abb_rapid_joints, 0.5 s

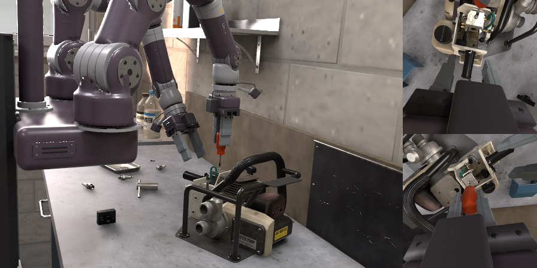R joints -28 27 24 89 0 40 -151, 430 7 1135, 0 -1 -100, 1 100 -1, 25. L joints 5 1 73 88 81 34 -148, 392 98 1073, 22 -53 -82, -92 -38 0, 50. Torso joints 910. Base. Camera -171 -1049 1394, 44 87 -20, 89 -44 5
T_ROB_R: MoveAbsJ [-28.1,27.2,24.3,89.0,-0.4,39.6,-150.7], vmax, fine, tool0;
T_ROB_R: g_MoveTo 25.2;
T_ROB_L: MoveAbsJ [5.4,0.8,72.9,88.1,80.6,33.8,-148.2], vmax, fine, tool0;
T_ROB_L: g_MoveTo 49.9;
Set_torso [909.6];
Set_base [0.0,0.0,0.0];

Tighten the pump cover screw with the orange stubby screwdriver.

T_ROB_R: MoveAbsJ [-27.8,27.6,25.0,89.1,0.0,38.1,-165.7], vmax, fine, tool0;
T_ROB_R: g_MoveTo 0.0;
Set_base [0.0,-0.2,0.0];
